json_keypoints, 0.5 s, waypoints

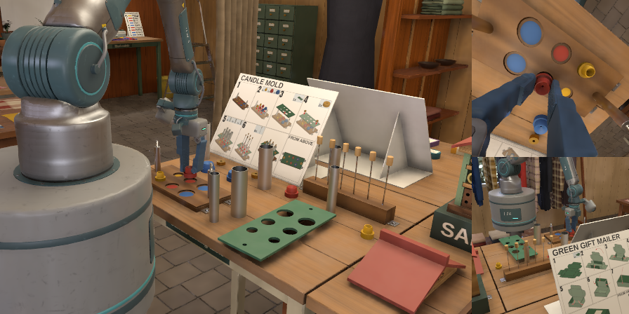R 335 418 54, -1 -1 -100, -64 77 0, 27. Base. Camera 60 -791 522, 31 89 -33, 95 -32 3
{"arm": {"points": [336.2, 419.0, 174.5, 350.0, 399.9, 54.5, 319.9, 436.5, 54.5]}, "base": [0.0, 0.0, 0.000]}

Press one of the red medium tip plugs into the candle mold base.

{"arm": {"points": [336.5, 419.0, 168.7, 341.9, 410.6, 48.6, 329.2, 426.1, 48.7]}}
